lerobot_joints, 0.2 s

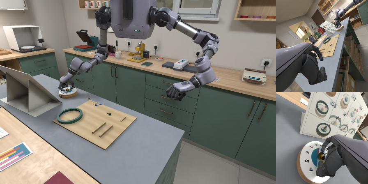R joints -23 17 112 -14 -65 55, 338 -410 917, -1 0 -100, 74 -67 -1, 19, tips 15 22 108, 23 70 110, 5 44 67, -12 41 59, -27 39 54. L joints -17 67 103 120 -53 -78, 379 382 1023, 14 -31 -94, -40 85 -34, 10, tips 15 -29 108, 22 -64 109, 5 -44 74, -11 -40 66, -27 -38 59. Torso joints 775. Base. Camera 1157 434 1453, -84 -28 -46, -33 94 2
{"right_j1.pos": -23.1, "right_j2.pos": 16.8, "right_j3.pos": 111.9, "right_j4.pos": -14.3, "right_j5.pos": -65.0, "right_j6.pos": 55.1, "right_grip.pos": 20, "right_thumb_x.pos": 14.7, "right_thumb_y.pos": 22.5, "right_thumb_z.pos": 108.1, "right_index_x.pos": 23.0, "right_index_y.pos": 69.6, "right_index_z.pos": 109.7, "right_middle_x.pos": 5.0, "right_middle_y.pos": 43.6, "right_middle_z.pos": 66.7, "right_ring_x.pos": -11.5, "right_ring_y.pos": 41.1, "right_ring_z.pos": 59.3, "right_little_x.pos": -27.5, "right_little_y.pos": 39.1, "right_little_z.pos": 53.5, "left_j1.pos": -17.3, "left_j2.pos": 66.7, "left_j3.pos": 103.4, "left_j4.pos": 120.3, "left_j5.pos": -52.6, "left_j6.pos": -78.4, "left_grip.pos": 10, "left_thumb_x.pos": 15.2, "left_thumb_y.pos": -29.0, "left_thumb_z.pos": 108.4, "left_index_x.pos": 22.4, "left_index_y.pos": -63.8, "left_index_z.pos": 109.4, "left_middle_x.pos": 5.0, "left_middle_y.pos": -43.8, "left_middle_z.pos": 73.8, "left_ring_x.pos": -11.3, "left_ring_y.pos": -40.1, "left_ring_z.pos": 66.5, "left_little_x.pos": -27.0, "left_little_y.pos": -37.5, "left_little_z.pos": 59.1, "t1.pos": 774.6, "forward.pos": 0.0, "left.pos": 0.0, "turn_left.pos": 0.0}

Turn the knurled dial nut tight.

{"right_j1.pos": -28.7, "right_j2.pos": 29.2, "right_j3.pos": 114.1, "right_j4.pos": 6.1, "right_j5.pos": -50.5, "right_j6.pos": 33.5, "right_grip.pos": 18, "right_thumb_x.pos": 15.7, "right_thumb_y.pos": 24.2, "right_thumb_z.pos": 108.4, "right_index_x.pos": 22.5, "right_index_y.pos": 69.1, "right_index_z.pos": 109.5, "right_middle_x.pos": 5.0, "right_middle_y.pos": 43.5, "right_middle_z.pos": 72.8, "right_ring_x.pos": -11.5, "right_ring_y.pos": 40.1, "right_ring_z.pos": 65.4, "right_little_x.pos": -27.5, "right_little_y.pos": 38.1, "right_little_z.pos": 58.5, "left_j1.pos": -17.2, "left_j2.pos": 66.7, "left_j3.pos": 103.4, "left_j4.pos": 120.2, "left_j5.pos": -52.6, "left_j6.pos": -78.4, "left_grip.pos": 10, "left_thumb_x.pos": 15.2, "left_thumb_y.pos": -29.3, "left_thumb_z.pos": 108.5, "left_index_x.pos": 22.3, "left_index_y.pos": -63.1, "left_index_z.pos": 109.3, "left_middle_x.pos": 5.0, "left_middle_y.pos": -43.8, "left_middle_z.pos": 73.7, "left_ring_x.pos": -11.3, "left_ring_y.pos": -39.3, "left_ring_z.pos": 66.0, "left_little_x.pos": -27.0, "left_little_y.pos": -37.5, "left_little_z.pos": 59.0, "t1.pos": 774.6, "forward.pos": 0.0, "left.pos": 0.0, "turn_left.pos": 0.0}
